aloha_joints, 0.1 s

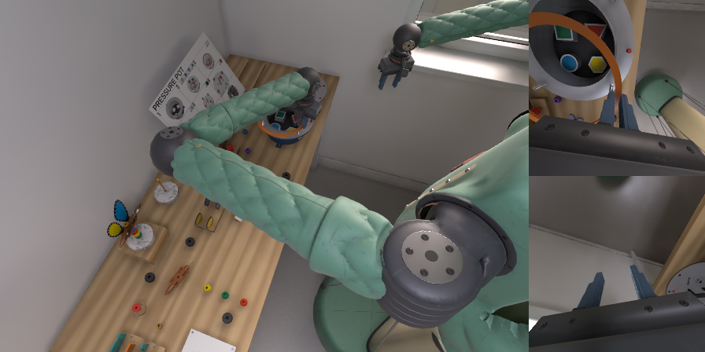R joints 87 77 -109 121 -103 71 -106, 586 -444 178, 0 1 -100, 45 89 1, 47. L joints 81 22 -103 104 77 -76 17, 665 -73 152, -1 0 -100, -93 -37 0, 9. Torso joints 833. Base. Camera 126 475 1073, 42 -28 -86, -61 -79 -4
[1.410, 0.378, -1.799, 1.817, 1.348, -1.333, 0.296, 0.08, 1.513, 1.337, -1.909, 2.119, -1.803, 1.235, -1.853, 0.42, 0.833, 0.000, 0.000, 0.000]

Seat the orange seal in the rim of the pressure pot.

[1.400, 0.306, -1.786, 1.723, 1.354, -1.328, 0.204, 0.00, 1.513, 1.337, -1.909, 2.121, -1.804, 1.236, -1.851, 0.42, 0.833, 0.000, 0.000, 0.000]
